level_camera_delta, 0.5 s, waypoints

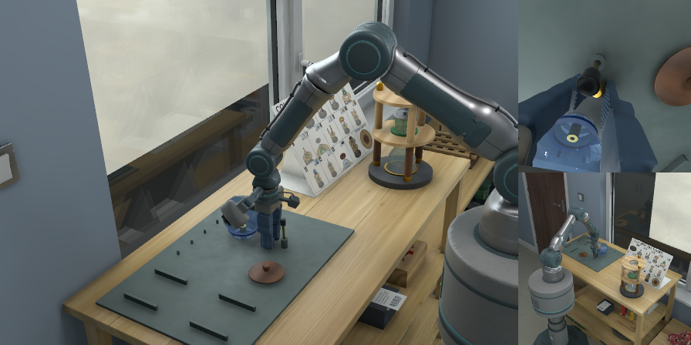R -16 923 1374, 0 100 0, -45 0 -89, 21. Base. Camera 946, -2 46 89, 100 4 0

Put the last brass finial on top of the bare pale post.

R507416505500500500492 B500500500
